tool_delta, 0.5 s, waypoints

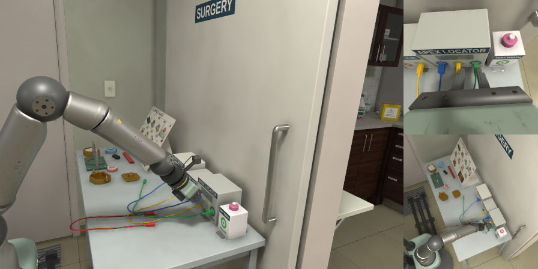R 23 468 860, 58 75 33, 50 0 -87, 27. Camera 549, 1 25 97, 100 -5 0

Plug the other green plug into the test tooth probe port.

R466316479540500456500
